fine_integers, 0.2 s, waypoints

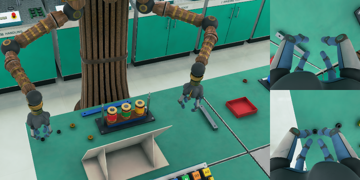R 636 -545 57, 0 0 -100, 64 77 0, 33, tips 0 -26 179, 27 0 179, 0 27 179, -26 0 179. L 684 369 122, 0 -1 -100, 7 -100 1, 65, tips 0 43 179, 42 0 179, 0 -42 179, -42 0 179. Base. Camera 1941 -467 1478, -71 26 -65, 30 95 6
63594,-54544,5675,-10670,-29543,-26,3315,0,-2620,17900,2673,-14,17919,10,2655,17909,-2630,-40,17908,68365,36892,12201,31329,1155,-74,6519,0,4251,17889,4242,25,17855,40,-4228,17893,-4246,16,17852,0,0,0

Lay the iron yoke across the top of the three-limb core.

63605,-54588,5640,-10670,-29547,3,3322,0,-2674,17939,2663,-14,17923,9,2644,17912,-2616,-40,17910,69207,39959,10779,31187,3605,84,6537,0,4277,17898,4279,25,17867,40,-4265,17905,-4284,15,17864,52,54,5
